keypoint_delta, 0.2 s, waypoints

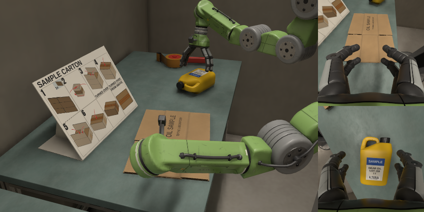R 170 520 1365, -12 97 -21, -81 3 59, 121, tips 19 -68 147, 18 69 147, -18 70 147, -18 -69 147. L 15 523 713, 12 54 83, 99 0 -15, 52, tips 18 34 146, 18 -34 147, -18 -34 147, -18 34 147. Base. Camera 651, 0 47 88, 100 1 0

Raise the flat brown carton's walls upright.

R481507469487479475491486431t500505500i500489500m500489500r500511500 L500500500504500500495500501t500500500i500500500m500500500r500500500 B500500500
